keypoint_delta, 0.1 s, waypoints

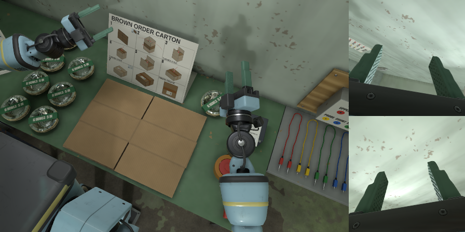R 171 570 390, 3 -15 99, -40 91 15, 60. L -242 619 633, 91 -24 35, -37 -86 37, 70. Base. Camera 1054, 0 91 41, 100 0 0

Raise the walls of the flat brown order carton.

R439579536363550500441564467 L447559451542517357499537466 B499500500
